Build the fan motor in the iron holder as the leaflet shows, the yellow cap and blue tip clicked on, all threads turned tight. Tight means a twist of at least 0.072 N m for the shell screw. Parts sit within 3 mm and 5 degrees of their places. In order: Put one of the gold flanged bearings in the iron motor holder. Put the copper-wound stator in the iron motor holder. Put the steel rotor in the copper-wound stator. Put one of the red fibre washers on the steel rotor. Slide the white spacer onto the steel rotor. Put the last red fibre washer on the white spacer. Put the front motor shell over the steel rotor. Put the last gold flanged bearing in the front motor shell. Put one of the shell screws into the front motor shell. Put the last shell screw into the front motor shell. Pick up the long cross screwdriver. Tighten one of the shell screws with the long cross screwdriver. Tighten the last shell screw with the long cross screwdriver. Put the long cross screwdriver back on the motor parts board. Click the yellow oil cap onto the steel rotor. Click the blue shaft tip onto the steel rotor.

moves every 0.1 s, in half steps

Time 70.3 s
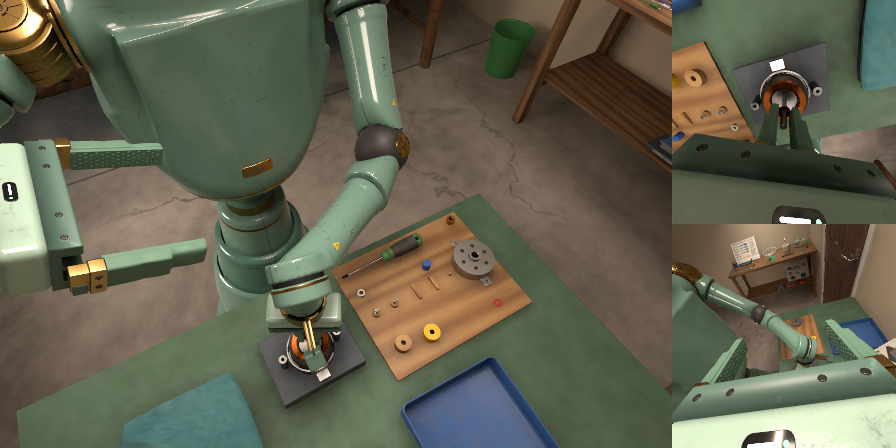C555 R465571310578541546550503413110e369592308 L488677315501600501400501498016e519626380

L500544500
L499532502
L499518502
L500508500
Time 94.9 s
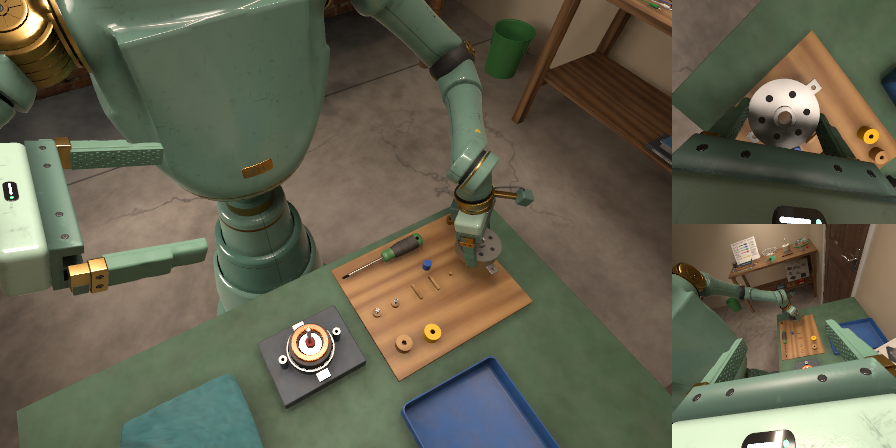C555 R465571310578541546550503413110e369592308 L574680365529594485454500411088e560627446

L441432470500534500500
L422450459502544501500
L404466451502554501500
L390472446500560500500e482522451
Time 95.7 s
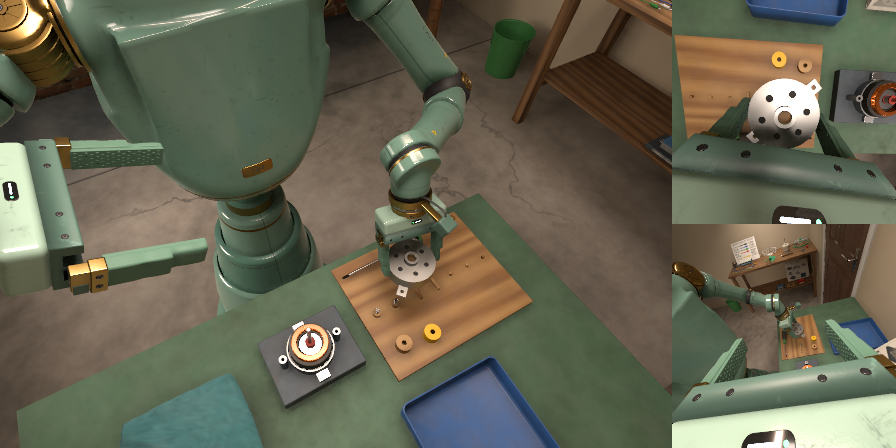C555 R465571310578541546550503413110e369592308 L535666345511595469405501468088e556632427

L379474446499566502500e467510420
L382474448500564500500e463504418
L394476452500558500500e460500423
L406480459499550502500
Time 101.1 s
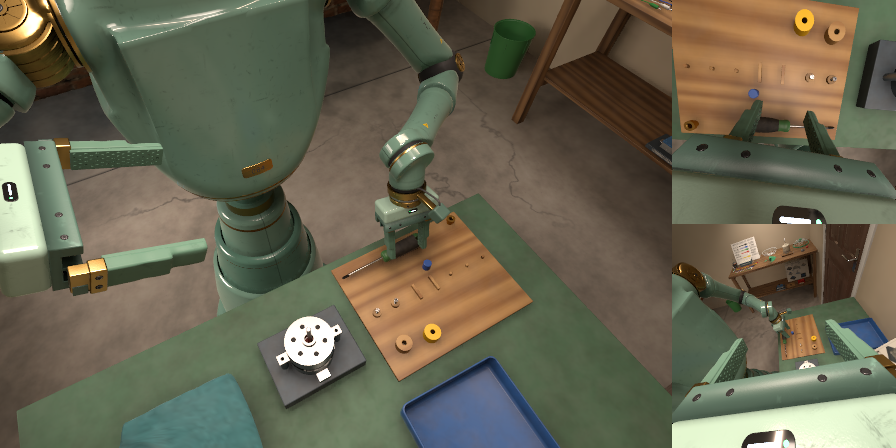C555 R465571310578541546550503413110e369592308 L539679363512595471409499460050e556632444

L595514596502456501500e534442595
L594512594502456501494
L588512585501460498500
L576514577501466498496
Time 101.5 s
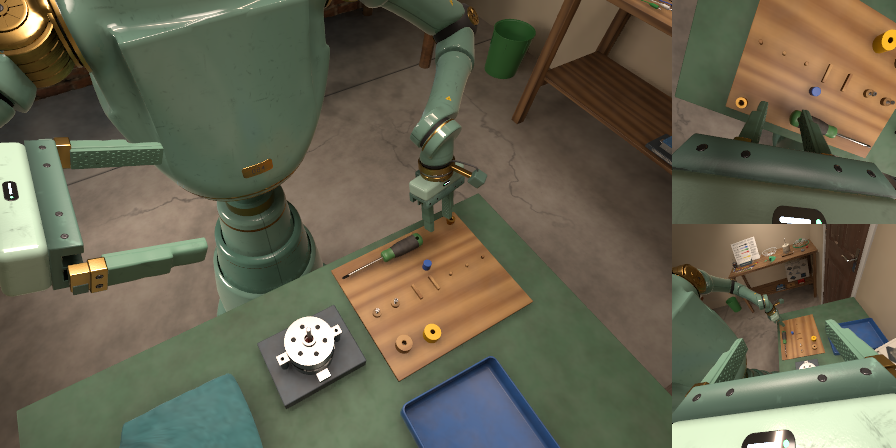C555 R465571310578541546550503413110e369592308 L558682382519595476425499434040e563618463

L566520566503472499500
L556524556503478499500
L539526540501486498500
L523522524500494500500e497492514
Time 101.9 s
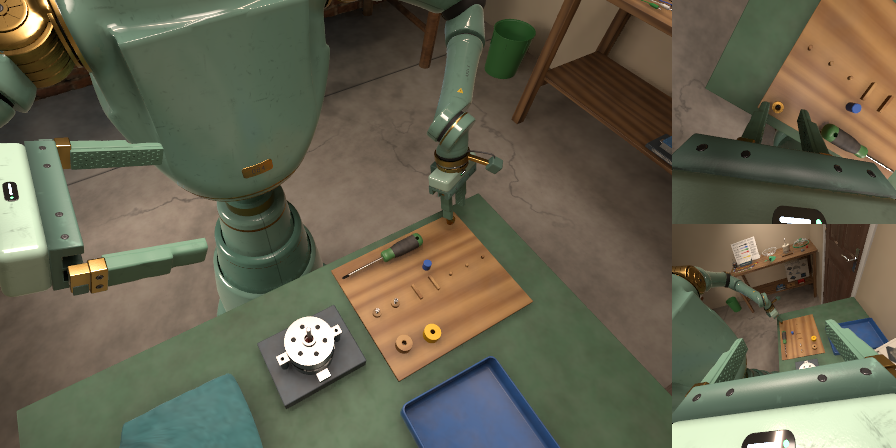C555 R465571310578541546550503413110e369592308 L568687392523595480434500425040e566608470

L509514512
hold
hold
hold
hold
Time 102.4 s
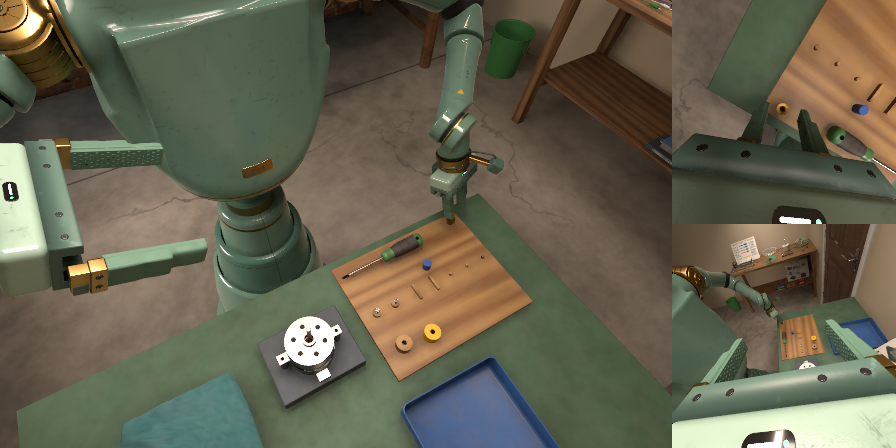C555 R465571310578541546550503413110e369592308 L569688393522595480434500424040e565609471

L500510500
L501522498
L501534498
L500538500
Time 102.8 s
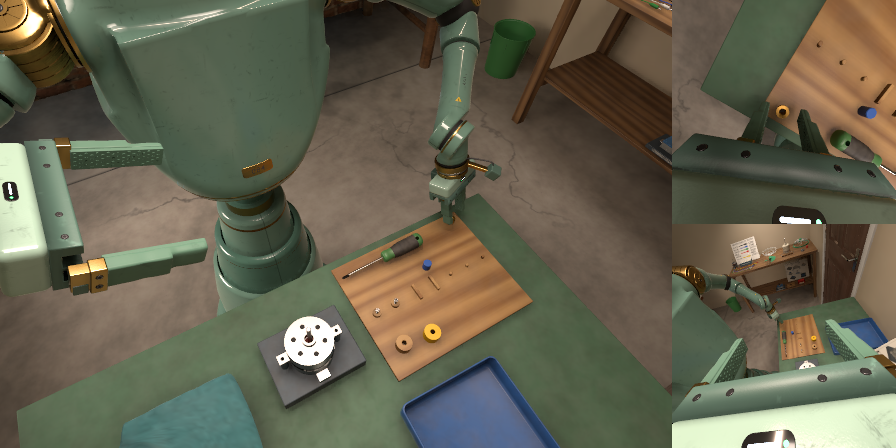C555 R465571310578541546550503413110e369592308 L569693393522595480434500424040e563612470

L500530500
L500518500
hold
hold
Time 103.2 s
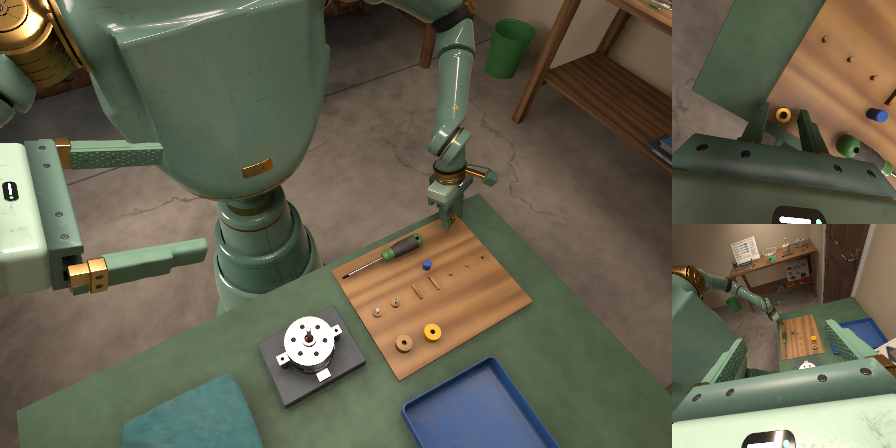C555 R465571310578541546550503413110e369592308 L569697393522595480434500424040e562615470

hold
L500500500501500498460
hold
L498500499500500500500
hold
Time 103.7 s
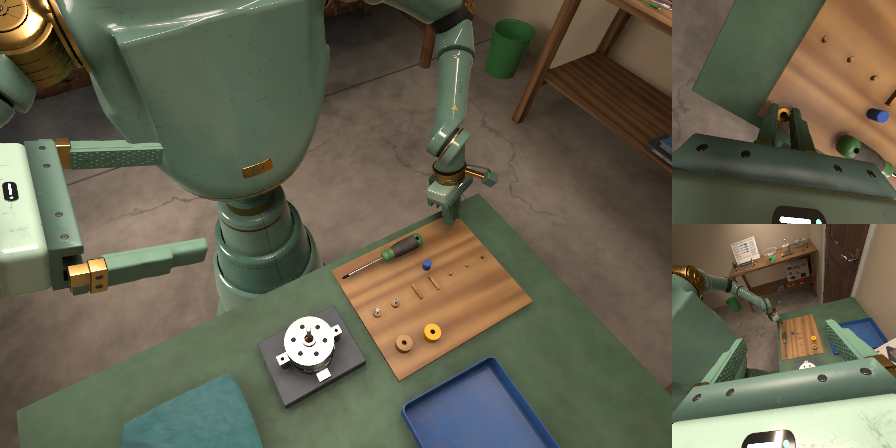C555 R465571310578541546550503413110e369592308 L569697393523595480434500424017e562615470

hold
hold
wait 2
L501488503
L499472502
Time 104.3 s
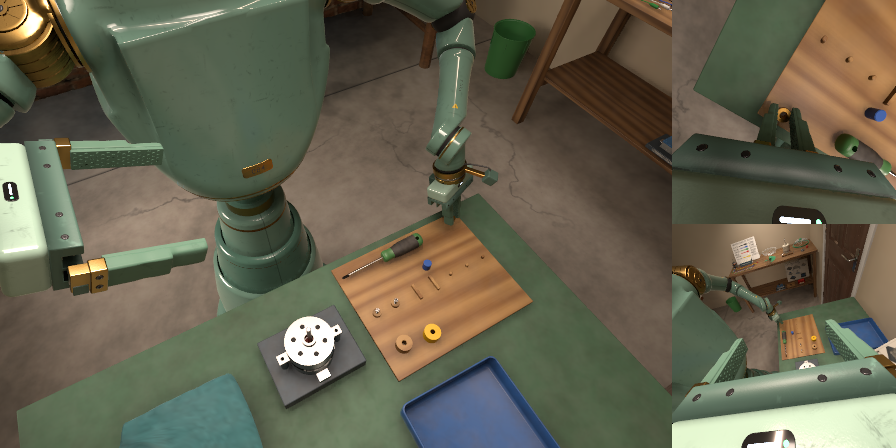C555 R465571310578541546550503413110e369592308 L569695393523595480434500424018e562615470

L500448500
L497428496
L491416488500504500500
L477418476500508500500
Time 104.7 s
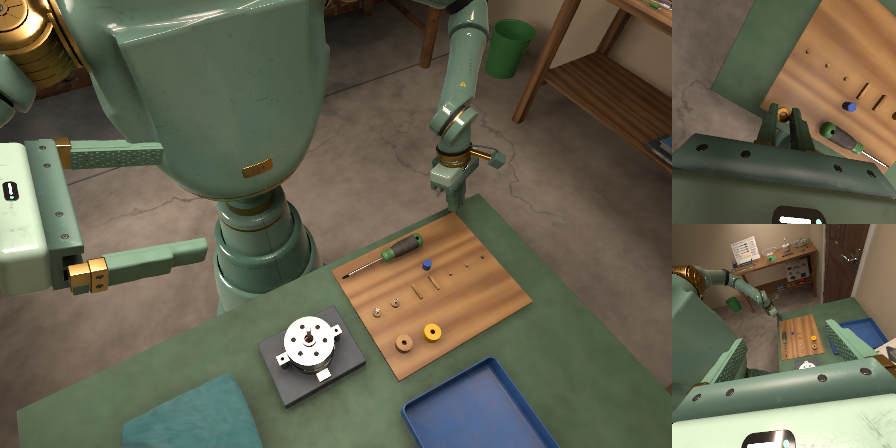C555 R465571310578541546550503413110e369592308 L567680391523595480433500426018e567606470

L460432462500512500500e504510480
L444448448500516500500e491548467
L431464434500522500500
L423476425500524500500
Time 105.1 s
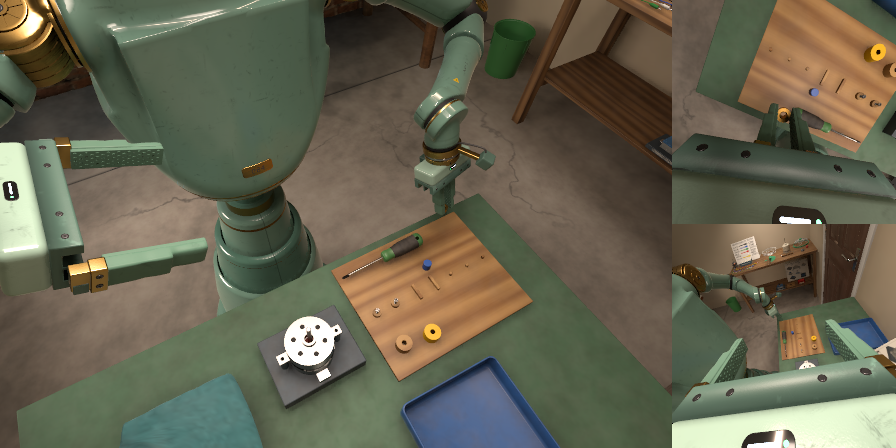C555 R465571310578541546550503413110e369592308 L555671380520595477424501435018e566613463

L415480418500526500500
L410480416499528502500
L408480415499528502500e462564396
L410480416499528502500e456554393
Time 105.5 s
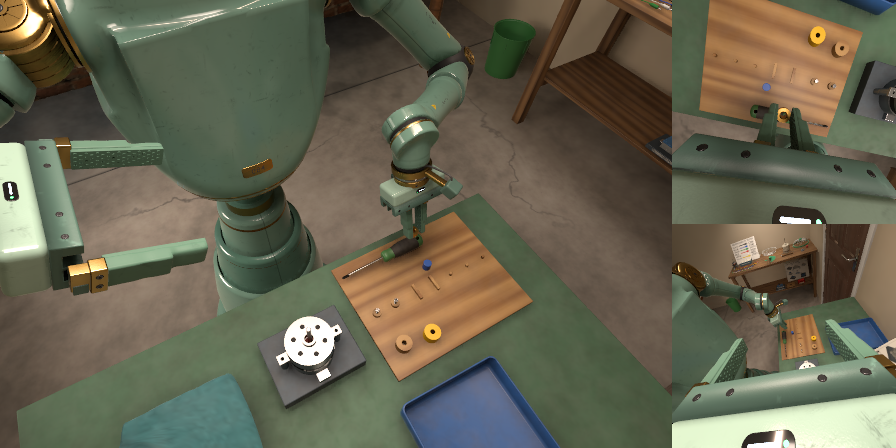C555 R465571310578541546550503413110e369592308 L536667362514595474412500452018e560629443

L410478416498528499500e455542391
L409478417498528499500e453528391
L407480416499528502500e450518392
L409480417499528502500e447510397
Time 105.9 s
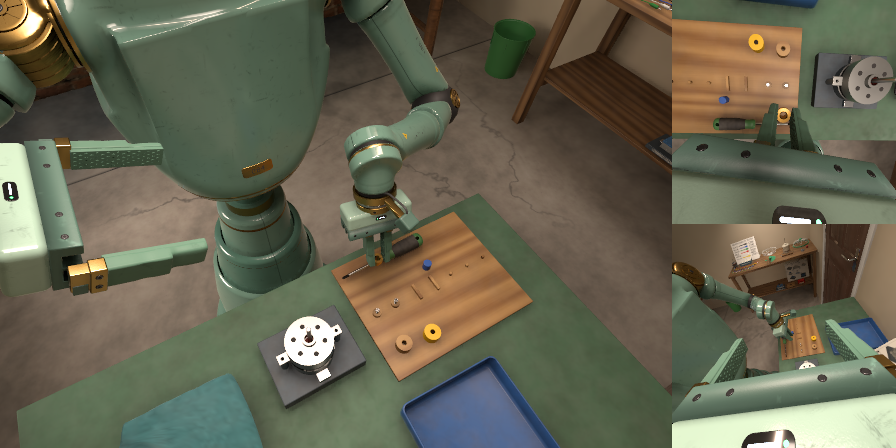C555 R465572310578541546550503413110e369592308 L517663344509595472404500471018e550635420

L409480417499528502500e443502400
L410478418497528501500e441494408
L419482428497526501500e445490422
L428486437499522502500e450488433
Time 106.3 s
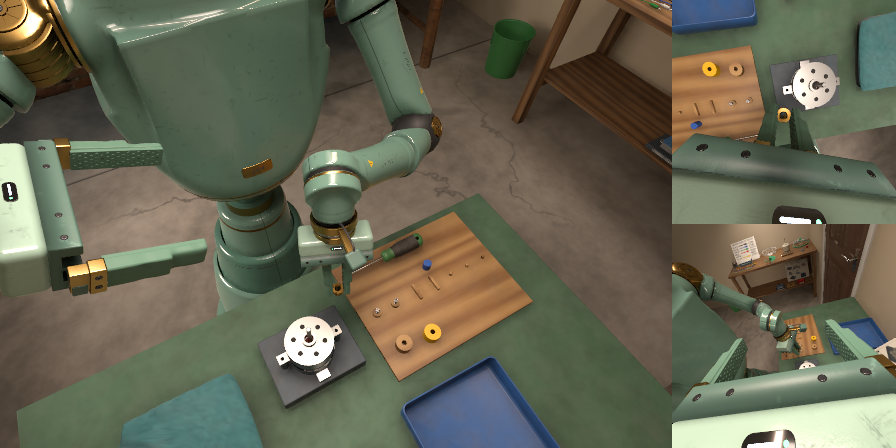C555 R465572310578541546550503413110e369592308 L499659327503595470400500490018e538635400

L437494444499518502500e453488444
L446502449497514501500e458488456
L461508463497508501500e467492473
L477512480
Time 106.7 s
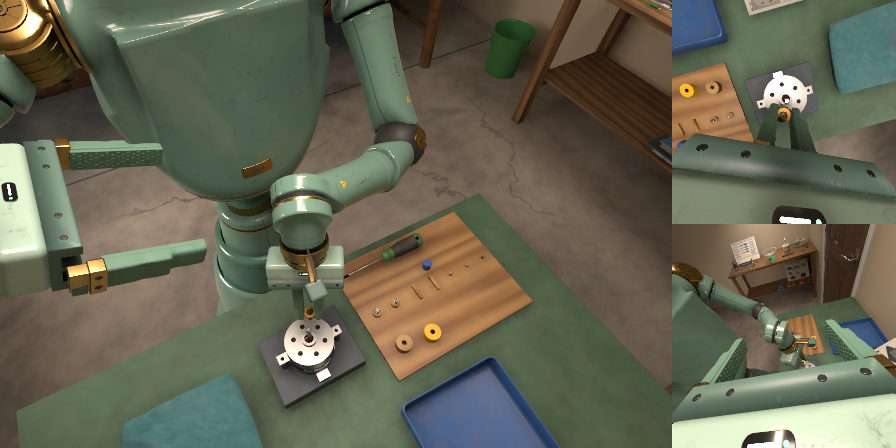C555 R465571310578541546550503413110e369592308 L489659318501595470400500499018e529632390

L490510492
hold
L502500501500500500500
hold
L500500500
